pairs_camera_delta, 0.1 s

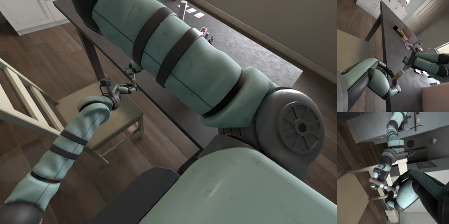R -144 -149 544, -61 18 77, -67 40 -63, 1, tips 15 29 89, 16 47 91, 6 38 53. L -129 -105 567, 83 -31 46, 55 39 -74, 0, tips 15 -29 91, 15 -46 93, 5 -38 53. Camera 541, 13 -51 -85

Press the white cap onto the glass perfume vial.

R: position x=+0 y=+3 z=+2 grip=-1 thumb thumb_x=+3 thumb_y=+19 thumb_z=-12 index index_x=+4 index_y=-19 index_z=-14 middle middle_x=+0 middle_y=+0 middle_z=+1 | L: position x=+0 y=+0 z=+0 grip=-1 thumb thumb_x=+2 thumb_y=-11 thumb_z=-5 index index_x=+3 index_y=+11 index_z=-6 middle middle_x=+0 middle_y=+0 middle_z=+0
